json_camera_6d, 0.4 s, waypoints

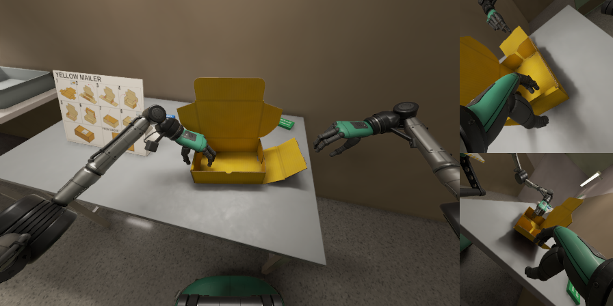R 338 -8 541, -42 62 66, -91 -28 -31, 59, tips 15 10 124, 24 84 125, 6 84 125, -10 40 66, -22 39 60. L -114 34 575, 0 68 74, -100 0 1, 64, tips 15 -5 124, 23 -84 125, 6 -84 125, -10 -40 65, -21 -39 59. Base. Head 0 38. Camera 1270, 0 -68 -73
{"right": {"position": [0.338, -0.008, 0.541], "rotation": [0.007, 0.732, -0.681, -0.907, -0.281, -0.312], "gripper": 0.059, "thumb": [0.015, 0.010, 0.124], "index": [0.024, 0.084, 0.125], "middle": [0.006, 0.084, 0.125], "ring": [-0.010, 0.040, 0.066], "little": [-0.022, 0.039, 0.060]}, "left": {"position": [-0.114, 0.034, 0.575], "rotation": [-0.008, 0.737, -0.676, -1.000, -0.003, 0.009], "gripper": 0.064, "thumb": [0.015, -0.005, 0.124], "index": [0.023, -0.084, 0.125], "middle": [0.006, -0.084, 0.125], "ring": [-0.010, -0.040, 0.065], "little": [-0.021, -0.039, 0.059]}, "base": [0.000, 0.000, 0.000], "head": [0.001, 0.664]}

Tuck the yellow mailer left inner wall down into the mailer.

{"right": {"position": [0.338, -0.008, 0.541], "rotation": [0.007, 0.732, -0.682, -0.908, -0.281, -0.312], "gripper": 0.059, "thumb": [0.015, 0.010, 0.124], "index": [0.024, 0.084, 0.125], "middle": [0.006, 0.084, 0.125], "ring": [-0.010, 0.040, 0.067], "little": [-0.022, 0.039, 0.060]}, "left": {"position": [-0.118, 0.033, 0.574], "rotation": [-0.017, 0.737, -0.676, -1.000, -0.010, 0.014], "gripper": 0.060, "thumb": [0.015, -0.009, 0.124], "index": [0.023, -0.084, 0.125], "middle": [0.006, -0.084, 0.125], "ring": [-0.011, -0.040, 0.067], "little": [-0.021, -0.039, 0.059]}, "base": [0.000, 0.000, 0.000], "head": [0.000, 0.664]}
